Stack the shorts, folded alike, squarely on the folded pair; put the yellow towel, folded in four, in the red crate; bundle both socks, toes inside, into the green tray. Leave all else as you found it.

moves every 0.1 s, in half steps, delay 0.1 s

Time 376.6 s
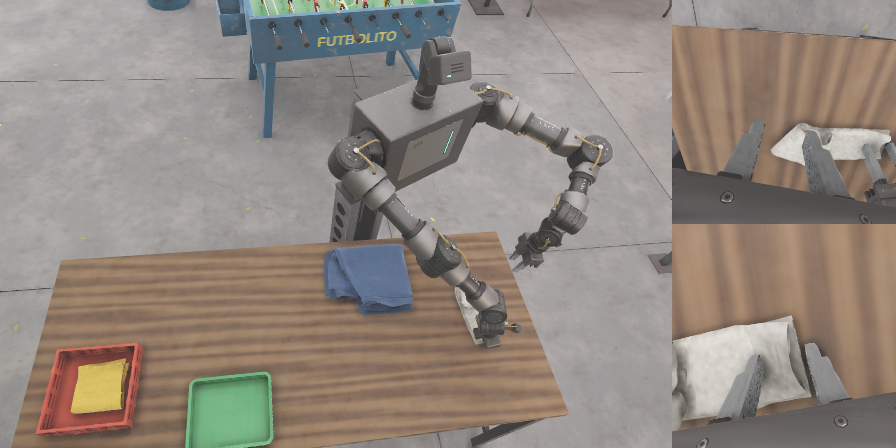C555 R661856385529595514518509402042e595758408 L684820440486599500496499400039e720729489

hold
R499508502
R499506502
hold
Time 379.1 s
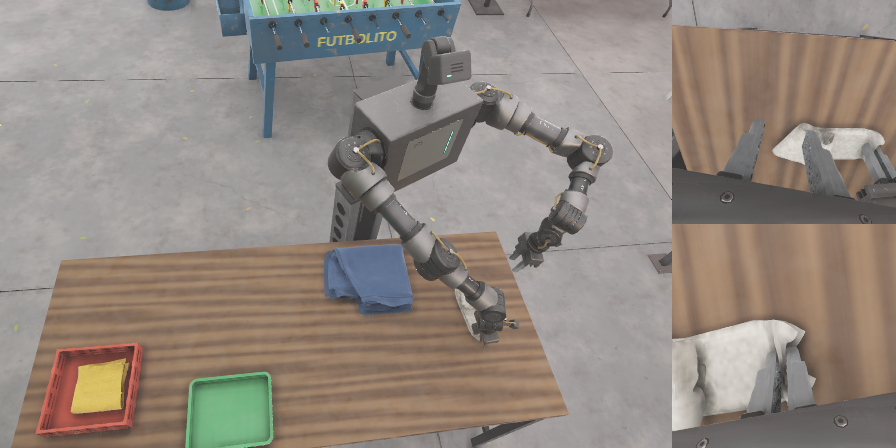C555 R660856390528595516518511402008e593757405 L685820440486599500496499400039e720729489

R497460516490498498500
R496452520490500498500
R495454528490500498500
R496454531490500498500
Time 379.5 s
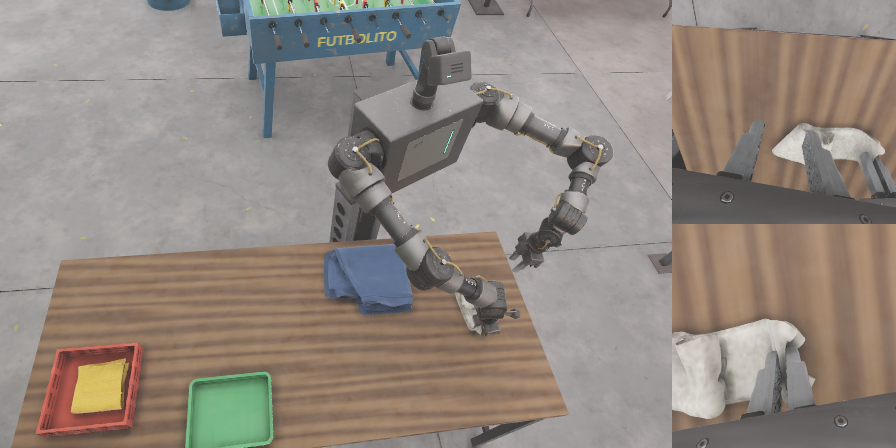C555 R659848393529595509518504402007e586753395 L684820439486599500496499400039e720729489

R496456531493500497500
R496460531492500499500
R493466536492500499500
R494470541490500498500
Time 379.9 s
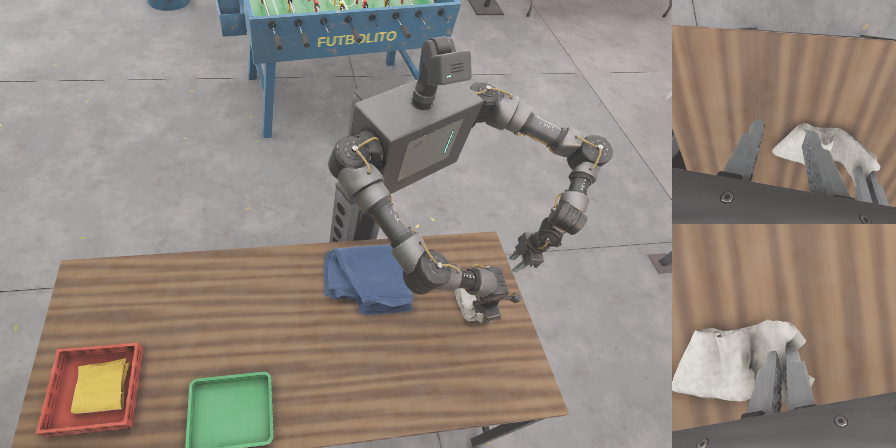C555 R658839400531595502518496402007e581748389 L684820439486599500496499400039e720729489

R492474544490500498500
R494478545492500499500
R494480541492500499500
R496486531494500499500
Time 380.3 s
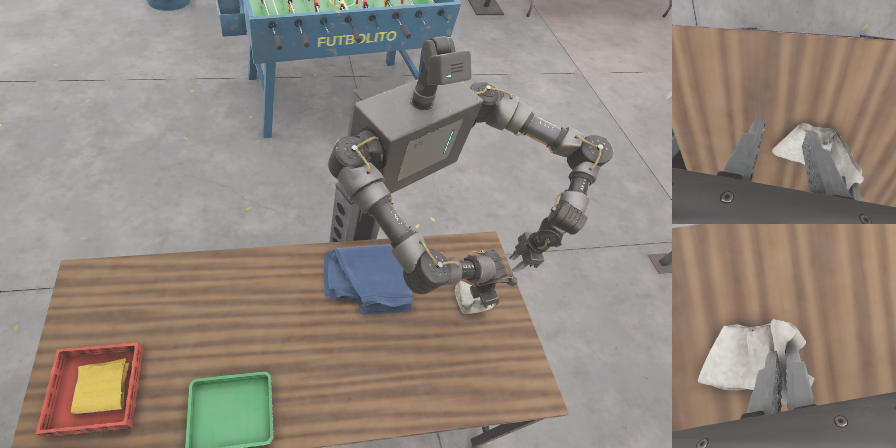C555 R657834408533594496518490402007e581746389 L684820439486599500496499400039e720729489

R496490520496500500500
R498496510
hold
R500500500
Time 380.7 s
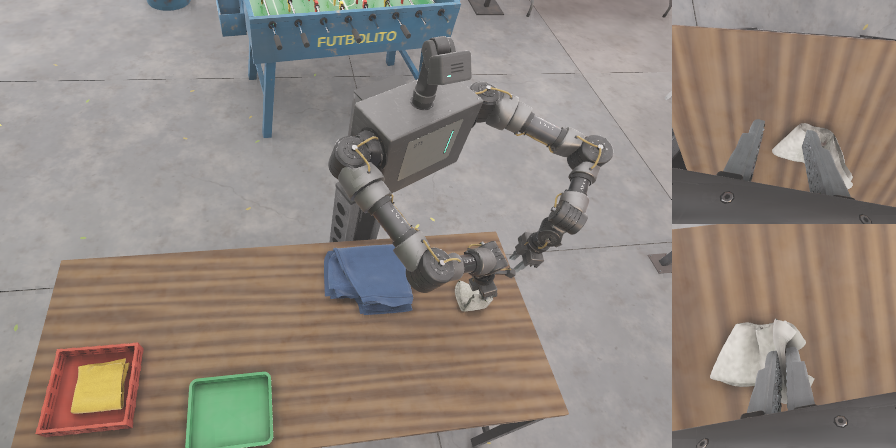C555 R656832413533594493518486402007e583745389 L684820439486599500496499400039e720729489

hold
hold
R498502506498498499500
R497504512496500498500e506496502
R496508524494500499500
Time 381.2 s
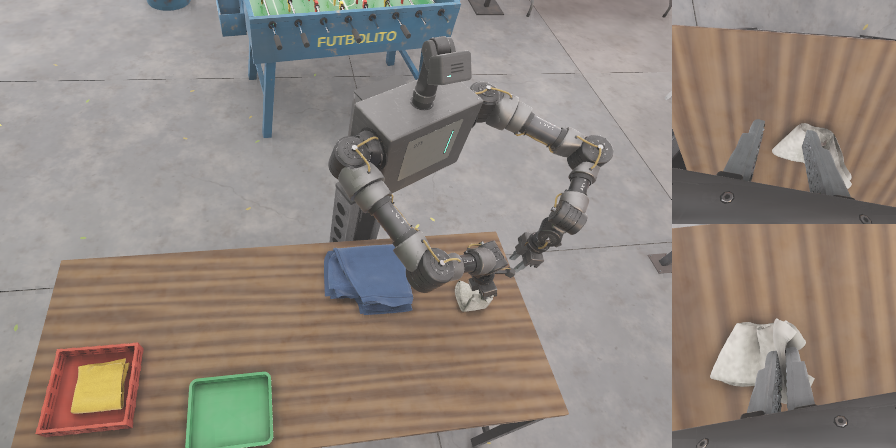C555 R656832414533594492518486403007e583746389 L684820439486599500496499400039e720729489

R495510533492500499500
R492514538490500498500
R492516538488500497500
R493522536490500498500
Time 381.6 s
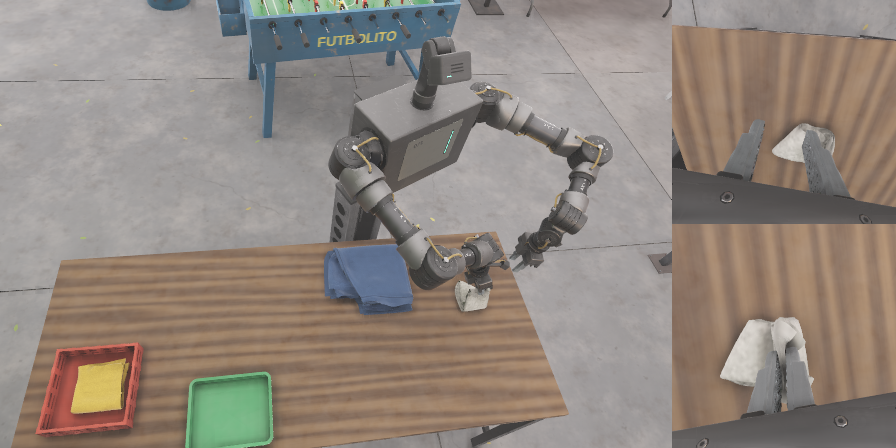C555 R655834420534593486518479404007e586747392 L684820440486599500496499400039e720730489

R494526530489500500500
R495528528489500500500
R495526528492500499500
R496520520494500498500
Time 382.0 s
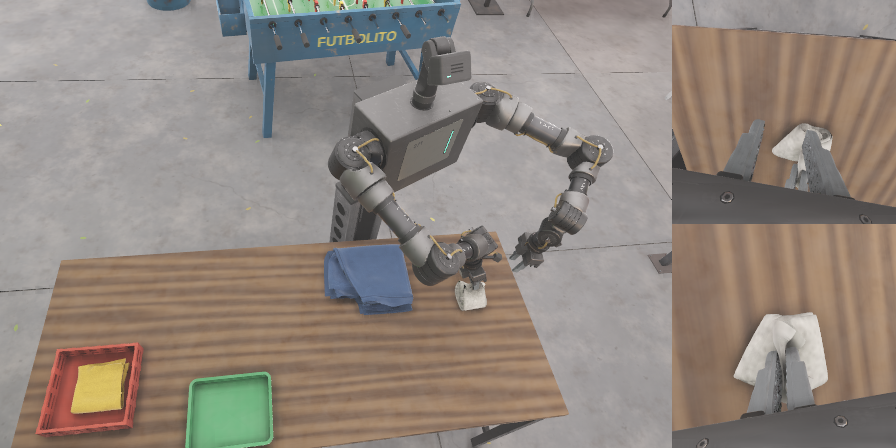C555 R654839426535592480518473405007e590752398 L684820439486599500496499400039e720729489

R496514514496500498500
hold
hold
hold
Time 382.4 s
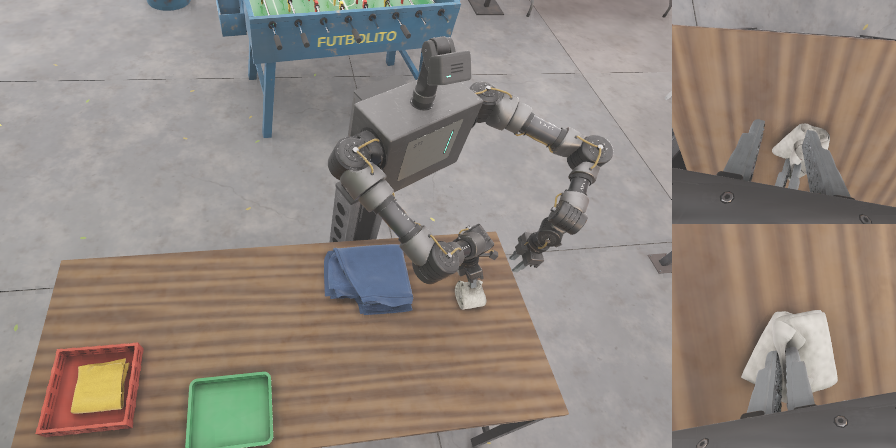C555 R653842429536591478517470406007e591755401 L684820439486599500496499400039e720729489

hold
R498504504498500499500
R498510506496500500500
R495518511496500500500
R495522513496500498500
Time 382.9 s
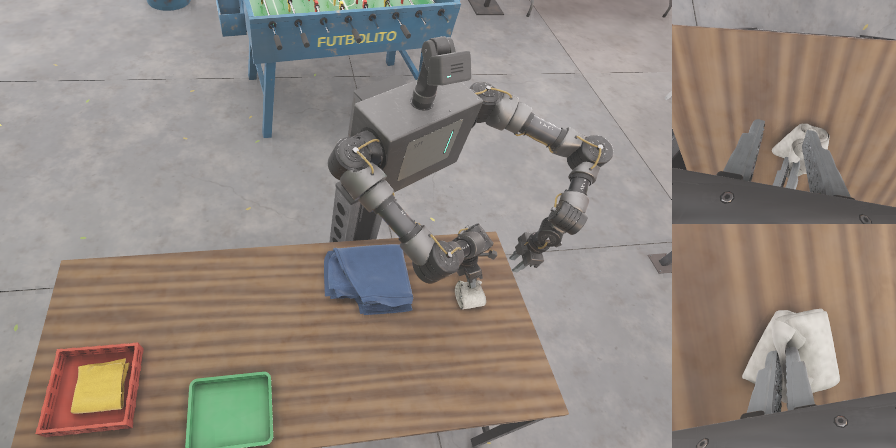C555 R653844430536590476517468407007e591756402 L684820439486599500496499400039e720730489

R496526514496500498500
R497526512e506512516
R498522510
R498514506
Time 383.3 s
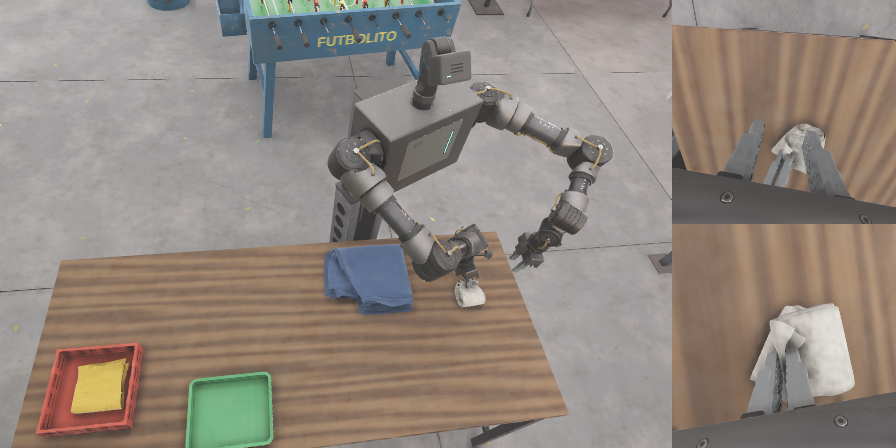C555 R652849433536589474517466408007e592759405 L684820439486599500496499400039e720729489

R498508504
hold
R498500499
hold
R500500500500500500507
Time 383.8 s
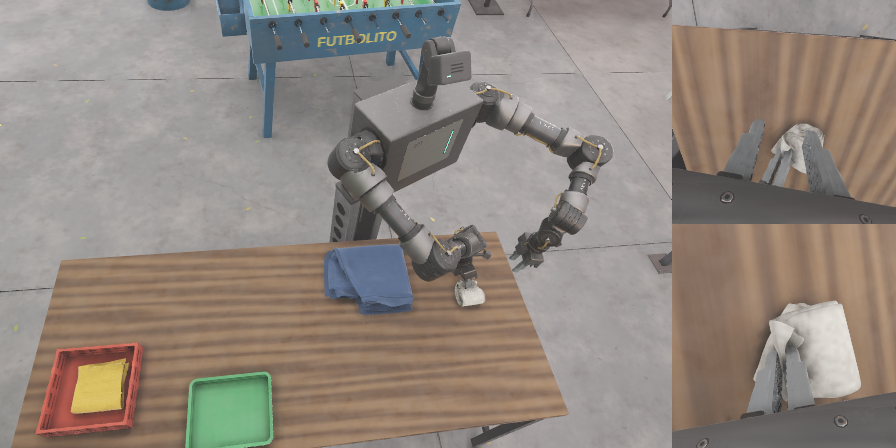C555 R652851433536589474517466407007e592760406 L684820439486599500496499400039e720729489

R498502504504500502500
R497502507508500501517
R498500510510500502500
R499500513513500501506
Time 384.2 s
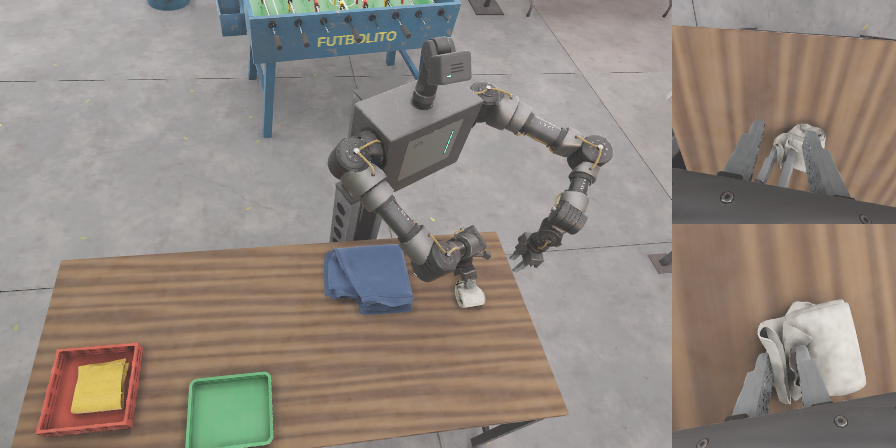C555 R651851434536591477517470406024e591760405 L684820440486599500496499400039e720729489

R498500514513500501500
R496500516512500503500
R497502518510500502500
R497504523510500502500
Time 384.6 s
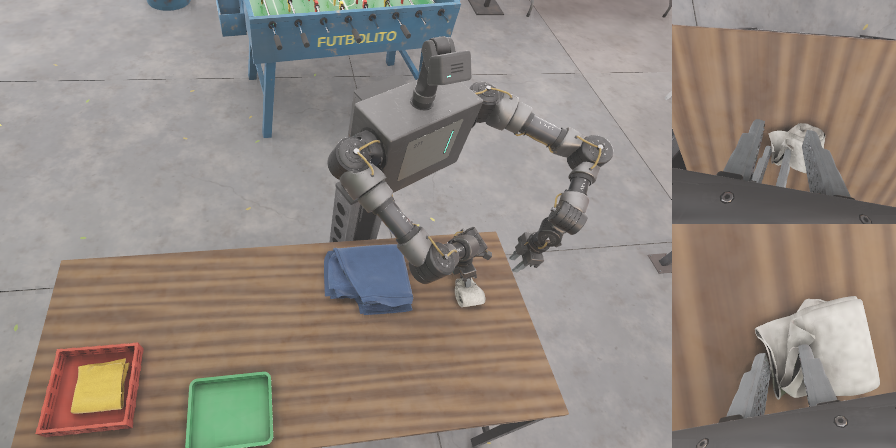C555 R651851437534593485518478404030e590760404 L684820439486599500496499400039e720729489

R495504526510500502500
R495502526508500501500
R496500529506500501500
R497500527506500501500
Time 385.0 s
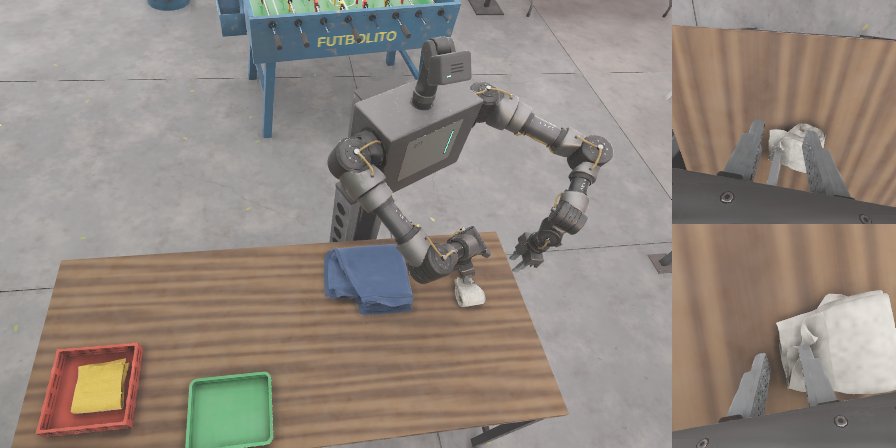C555 R650852443533594491518484403030e589762404 L684820439486599500496499400039e720729489

R499500517
R499500506
hold
hold
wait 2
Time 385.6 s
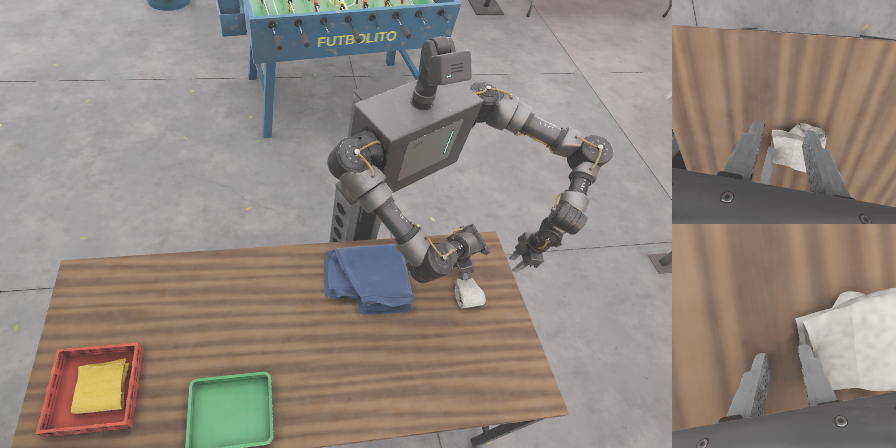C555 R650852446533594493518486403030e589763405 L684820439486599500496499400039e720729489

R498488504502500501500e506488496 L497500497500506500506
R495474507504500502500 L494500493500510500516
R486458503505498504500 L489500489501518498500
R471448496504494506505 L484502487501526498508
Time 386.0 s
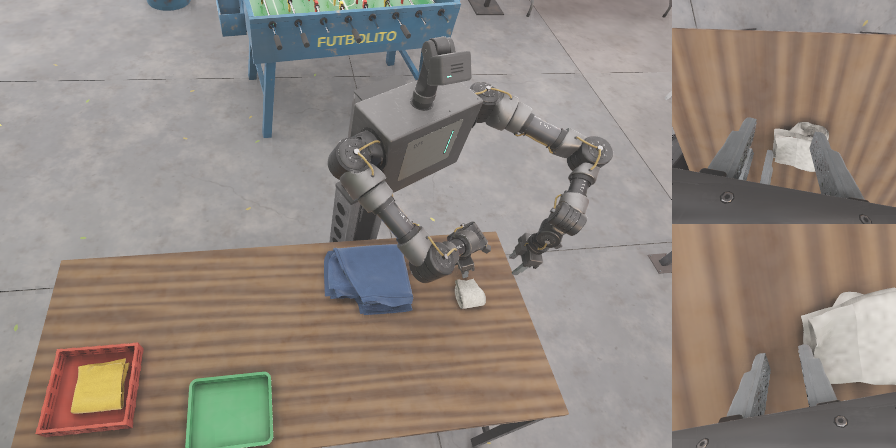C555 R649848447532595495518488402030e590761405 L684820439486599501490499400055e720729488

R456442486504492506500 L478504484499530497500
R446442475501492507504 L478504484497530497507
R441442470501492509500e481448457 L477504484498532495500
R441442470500490511503e484436456 L478504484500532496508
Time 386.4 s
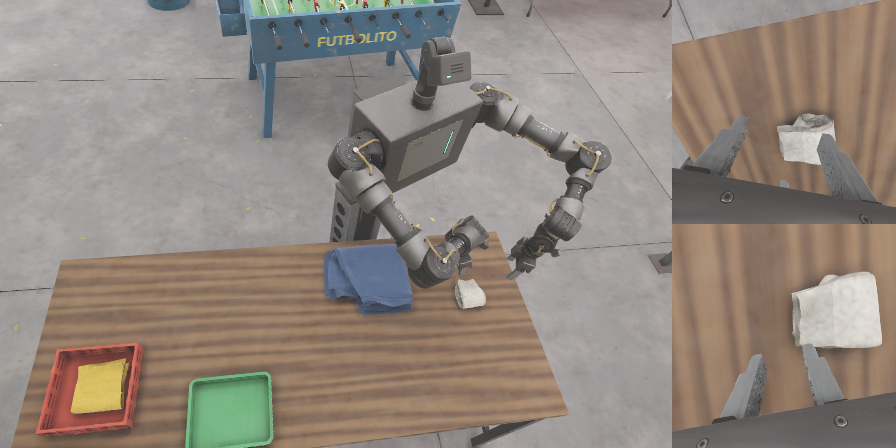C555 R640836443528596498524491403038e587754397 L680821435489599503469499405070e716729482

R441446470502490512500e483428458 L478506484499532497500
R438452467501492509500e480422459 L480506485497532497507
R431462464501494507500e464438457 L478506486497532497500
R427474462501494507500e451462457 L476506485498530495504
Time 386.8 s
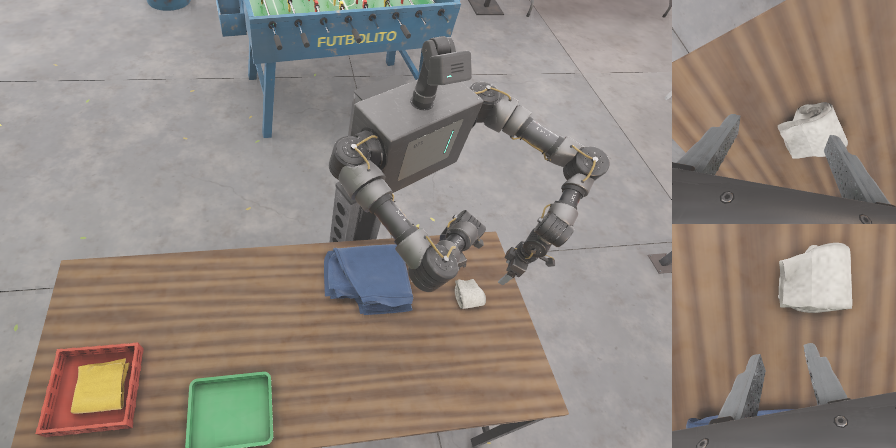C555 R627825436522597500530493405041e583740388 L675822432492600504447499415085e712729476

R424478459501492507500 L474510485497532497500
R425480457501492507504 L473516486499532497504
R425478457501494507500 L472520488498532499500
R426478460499494506505 L472520488496532498504
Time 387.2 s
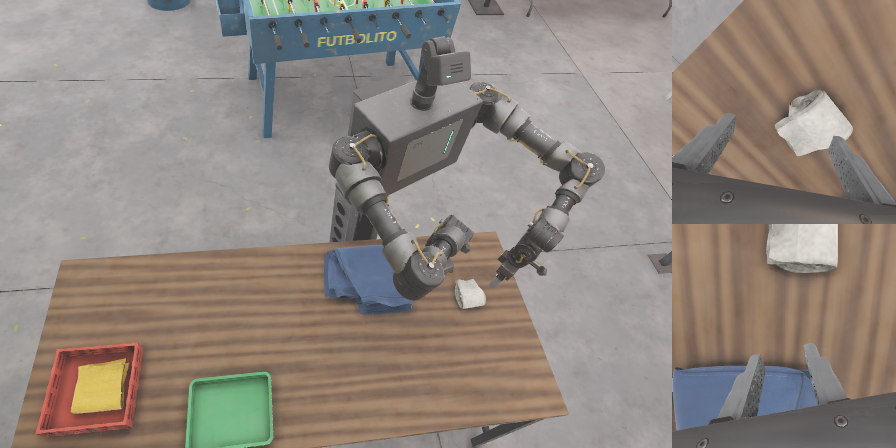C555 R611820428518598502535495407042e571733379 L670825429495600504429500430093e707729470

R428478461500494504500 L474520489496532498500
R426478460502494505500 L472520488496532498504
R424478459501494507500e420470474 L471520486496532498500
R424480459499494506503e420470479 L471520486496532498504
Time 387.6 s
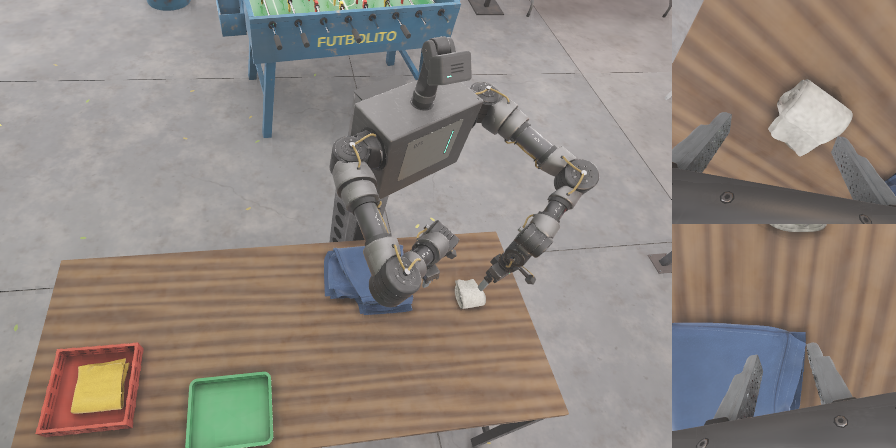C555 R596815419514599503540497408046e554728371 L664830426497600503414499449101e702732465

R426478460500494504500e411472484 L472520488498532499500
R428478461502494505500e405474488 L472520488498530499504
R430480461501494507500 L472518488496530498500
R433482463499494506500 L476518490496528498500
